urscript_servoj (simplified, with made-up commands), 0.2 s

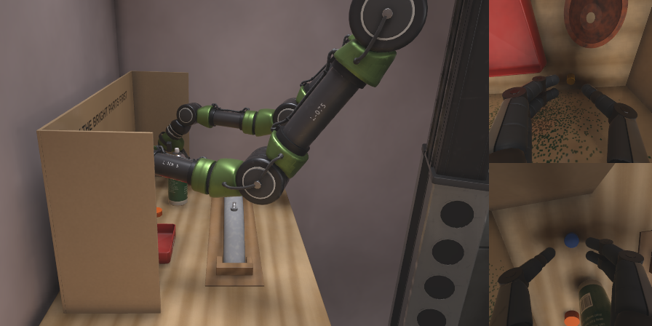R joints 1 31 60 6 -51 157, 732 -240 61, 5 -15 -99, -96 -29 0, 46, tips 0 -32 145, 12 31 146, -12 31 146. L joints 0 25 71 -41 -95 -82, 638 297 67, 12 2 -99, -17 99 0, 34, tips 0 26 146, 12 -25 147, -12 -25 147. Torso joints 732. Base. Camera 94 988 609, 27 -90 -35, -95 -30 4
right: servoj([0.0114, 0.5461, 1.0485, 0.1006, -0.8832, 2.7462])
right: rq_move(163)
right: set_thumb([0.000, -0.032, 0.145])
right: set_index([0.012, 0.031, 0.146])
right: set_middle([-0.012, 0.031, 0.146])
left: servoj([0.0046, 0.4447, 1.2351, -0.7071, -1.6650, -1.4372])
left: rq_move(187)
left: set_thumb([0.000, 0.026, 0.146])
left: set_index([0.012, -0.025, 0.147])
left: set_middle([-0.012, -0.025, 0.147])
set_torso([0.732])
set_base([0.000, 0.000, 0.0000])

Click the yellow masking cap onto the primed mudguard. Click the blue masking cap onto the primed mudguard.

right: servoj([0.0148, 0.5514, 1.0218, 0.1053, -0.8623, 2.7390])
right: rq_move(162)
right: set_thumb([0.000, -0.033, 0.145])
left: servoj([0.0090, 0.4577, 1.1974, -0.7057, -1.6435, -1.4247])
left: rq_move(186)
set_base([0.000, 0.000, -0.0001])
